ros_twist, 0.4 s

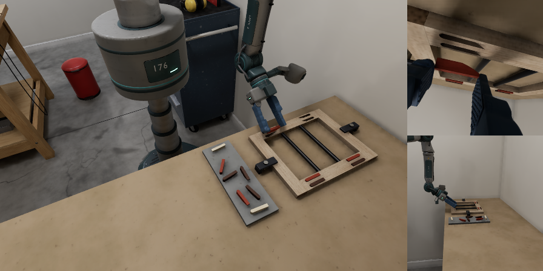R 570 214 63, 80 -7 -60, 14 99 7, 51. Base. Camera 892 -313 628, -57 37 -73, 58 81 -5

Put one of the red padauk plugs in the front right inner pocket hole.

twist: {linear: {x: 0.000, y: 0.012, z: -0.011}, angular: {x: 0.21, y: -0.04, z: -0.02}}
gripper: {position: 0.042}
cmd_vel: {linear: {x: 0.000, y: 0.000}, angular: {z: 0.000}}
